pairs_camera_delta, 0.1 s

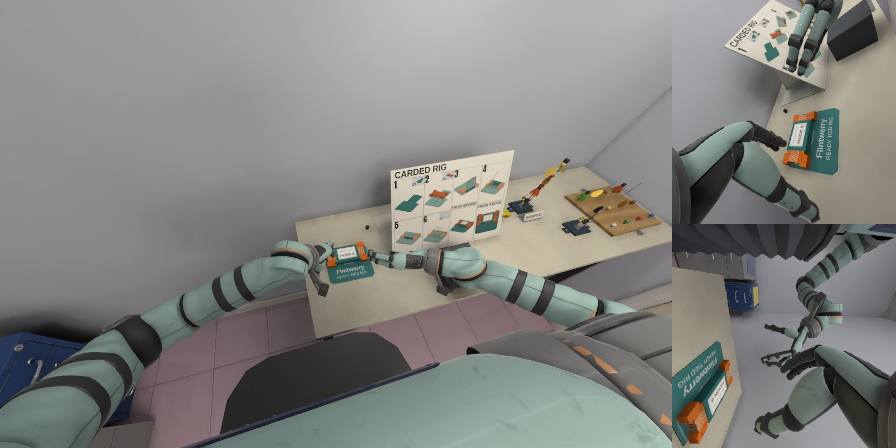R 127 83 611, -45 -15 88, -89 -1 -46, 61, tips 12 2 105, 18 76 106, 3 76 105. L -33 117 626, -1 60 80, -49 69 -52, 77, tips 13 7 104, 18 -82 106, 4 -85 105. Base. Head -15 51. Camera 683, 1 -61 -80

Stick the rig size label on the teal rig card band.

R: position x=+0 y=+0 z=+0 rotation rx=+0.1 ry=-0.1 rz=+0.0 grip=+1 thumb thumb_x=+0 thumb_y=+1 thumb_z=+0 index index_x=+0 index_y=+0 index_z=+0 middle middle_x=+0 middle_y=+0 middle_z=+0 | L: position x=-5 y=+2 z=-5 rotation rx=-0.3 ry=-0.2 rz=+0.1 grip=+1 thumb thumb_x=+0 thumb_y=-1 thumb_z=+0 index index_x=+0 index_y=-4 index_z=-1 middle middle_x=+0 middle_y=+0 middle_z=+0 | base forward=+0 left=+0 turn_left=+0.0
